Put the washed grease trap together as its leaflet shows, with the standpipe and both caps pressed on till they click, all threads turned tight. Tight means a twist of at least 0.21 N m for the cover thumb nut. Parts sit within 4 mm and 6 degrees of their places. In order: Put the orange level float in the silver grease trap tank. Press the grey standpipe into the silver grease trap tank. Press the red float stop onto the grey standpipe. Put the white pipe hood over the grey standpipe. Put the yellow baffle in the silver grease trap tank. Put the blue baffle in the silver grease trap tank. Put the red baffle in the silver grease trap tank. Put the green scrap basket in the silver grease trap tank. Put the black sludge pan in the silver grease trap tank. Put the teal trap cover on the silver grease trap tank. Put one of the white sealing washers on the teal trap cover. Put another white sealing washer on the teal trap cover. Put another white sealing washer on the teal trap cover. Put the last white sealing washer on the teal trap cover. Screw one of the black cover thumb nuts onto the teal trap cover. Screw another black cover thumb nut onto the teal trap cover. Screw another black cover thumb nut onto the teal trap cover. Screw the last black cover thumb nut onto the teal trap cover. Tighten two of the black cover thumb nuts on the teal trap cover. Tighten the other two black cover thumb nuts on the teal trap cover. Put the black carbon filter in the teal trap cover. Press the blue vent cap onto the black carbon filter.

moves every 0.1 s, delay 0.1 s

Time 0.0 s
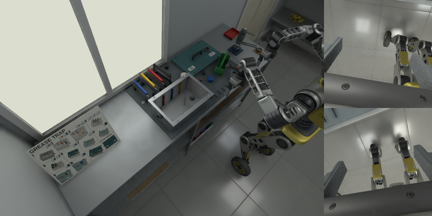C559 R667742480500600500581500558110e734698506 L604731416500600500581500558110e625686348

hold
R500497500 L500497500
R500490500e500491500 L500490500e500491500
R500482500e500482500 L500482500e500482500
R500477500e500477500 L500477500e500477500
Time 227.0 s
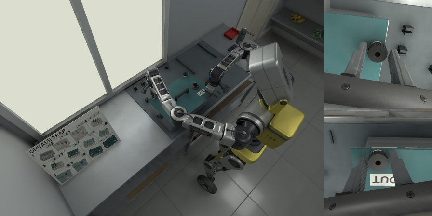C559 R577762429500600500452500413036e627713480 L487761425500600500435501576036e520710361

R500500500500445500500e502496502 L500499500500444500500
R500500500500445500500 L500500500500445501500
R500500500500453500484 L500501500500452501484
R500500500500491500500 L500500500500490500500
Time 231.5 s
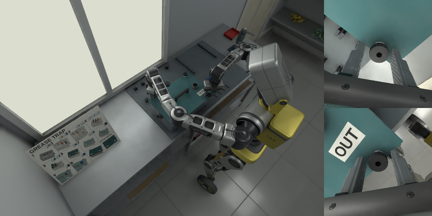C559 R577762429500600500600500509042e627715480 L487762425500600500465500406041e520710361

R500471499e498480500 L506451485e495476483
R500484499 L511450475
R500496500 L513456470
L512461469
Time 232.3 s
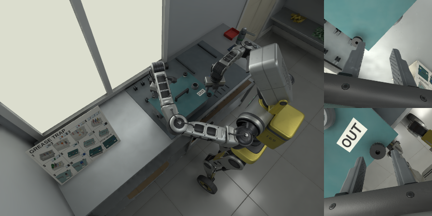C559 R577753429500600500600500509042e626710480 L494732409500600501465500406041e516697344

hold
B500500503
B500500511
B500500523
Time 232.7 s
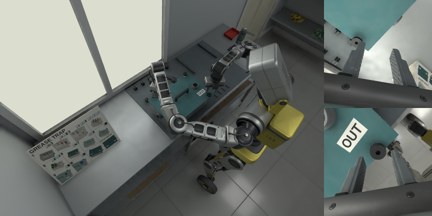C559 R577753429500600500600500509042e626710480 L494732409500600500465500406041e516697343

L499500498 B500500536
R499500499 B500500547
B500500556
B500500564
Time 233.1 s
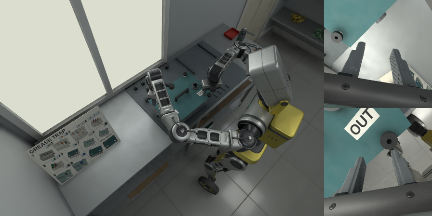C559 R570753423500600500598500519042e615710478 L490732394500600500475500403041e519697331

L500500499 B500500571
R500500499 B500500575
B500500576
B500500576
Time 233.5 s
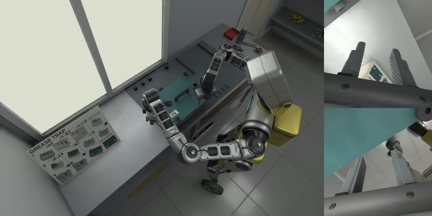C559 R560753408500600500592500539042e592710471 L487732363500600500495500400041e529697308

B500500574
B500500570
B500500564
B500500557
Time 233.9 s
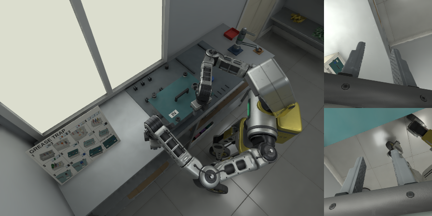C559 R553753390500600500581500558042e569710459 L492732330500600500518500402041e545697285

R500500501 L500500501 B500500547
B500500536
L500500502 B500500524
R500500501 B500500511
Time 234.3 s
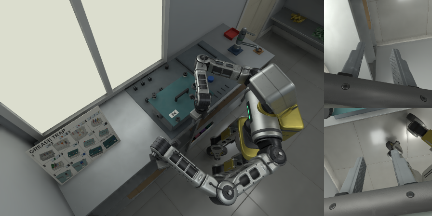C559 R550753377500600500572500570042e557710448 L499732309500600500532500405041e558697273

L499500502
R500500501
L500500500
hold
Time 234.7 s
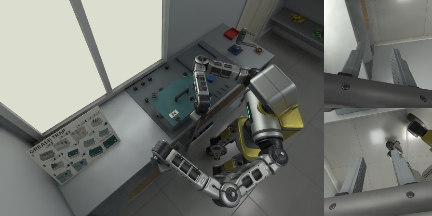C559 R550753376500600500570500571042e555710447 L499732308500600500534500406041e559697272

hold
hold
hold
B500500493
B500500477
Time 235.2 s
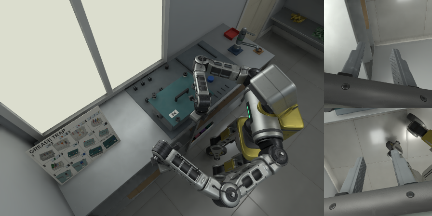C559 R550753376500600500570500571042e555710447 L500732307500600500534500406041e559697272

R500500501 B500500461
L499500503 B500500454
B500500460
B500500476
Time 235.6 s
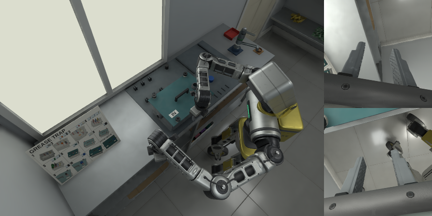C559 R551753384500600500577500564042e563710455 L494732321500600500524500403041e550697280

L501500498
L501500497
R500500499
hold
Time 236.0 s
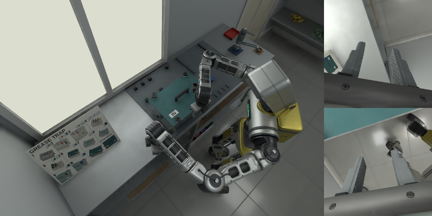C559 R552753388500600500580500561042e567710458 L493732327500600500520500402041e547697284

hold
R504492511500486500500 L509494504500485500500
R508485523500470500500e513487522 L518490508500469500500e505491493
R511488531500461500500e519485529 L524495512500459500500e507490490
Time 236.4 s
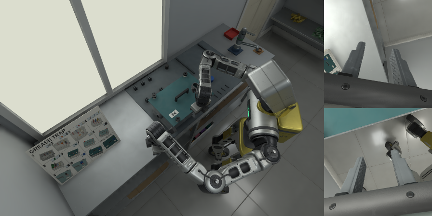C559 R553752389500600500575500567042e568710459 L494732327500600500529500404041e547697283

R511496534500456500500e522495531 L526504514500455500500e506494491
R509501534500454500500 L524509515500453499500
R507502534500454500500 L523509515500452500500
R506501534501454500500 L522509516500452500500
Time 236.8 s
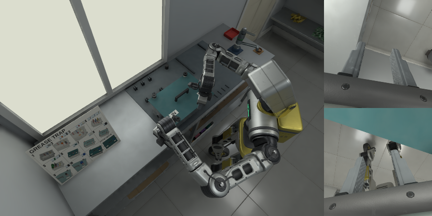C559 R557749403500600500521501598042e577707472 L504732333500600500580500441041e549694279

R505501534501454500500 L520509517500452500500e500500500
R502501534501454500500 L518510519501453499500e499497503
R500501534500454500500 L517509520501453499500
R499501533500453499500 L516509520500452499500
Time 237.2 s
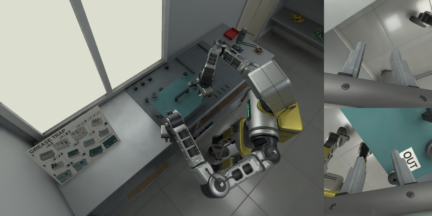C559 R559750418499600500455500589042e588710483 L513736341500600500600500507041e549694279

R498501533501453500500 L515509520500452500500
R495501533501454500500 L513510521500452500500e496495511
R494501532500454500500 L511509522500452500500
R492501532500454500500e519498509 L510509523500452500500
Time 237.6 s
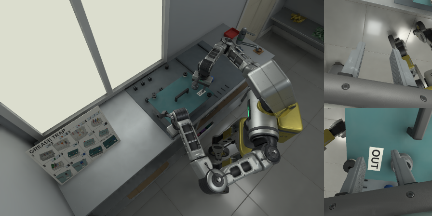C559 R558750433500600500408500540042e599712489 L520740350500600500571500571041e547694283

R491502532500453501500 L509509524500452500500
R489501531500453501500 L507509525501453500500
R488501531501454500500 L505509525501453500500e494495520
R486501531501454500500 L504509526500452500500e495493522
